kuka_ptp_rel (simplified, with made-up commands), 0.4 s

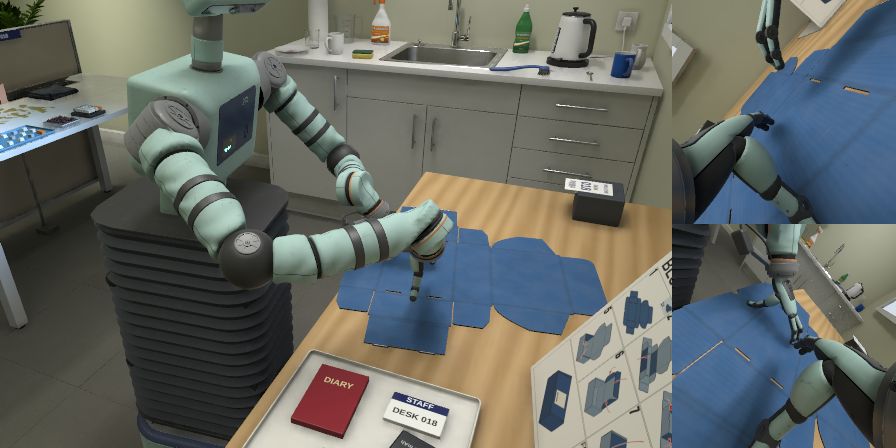R joints 59 47 -42 80 120 -86 -30, 547 -157 63, -1 1 -100, 5 100 1, 81, tips 13 -31 89, 18 110 90, 3 111 91. L joints 49 18 -56 102 37 -108 104, 491 -6 3, 10 -1 -99, -99 2 -10, 81, tips 13 32 88, 18 -110 90, 3 -111 91. Torso joints 207. Base. Camera 615 -1030 658, -23 85 -48, 97 26 -1

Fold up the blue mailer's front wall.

R: PTP_REL {A1 0.63, A2 -0.97, A3 -0.46, A4 -0.73, A5 -0.67, A6 -0.05, A7 0.03}
L: PTP_REL {A1 0.07, A2 0.06, A3 0.32, A4 0.20, A5 0.31, A6 -0.22, A7 -0.15}
L: SET_thumb({thumb_x -0.8, thumb_y -3.8, thumb_z 3.5})
L: SET_index({index_x 0.1, index_y 3.5, index_z 2.2})
L: SET_middle({middle_x -0.1, middle_y 4.0, middle_z 3.0})
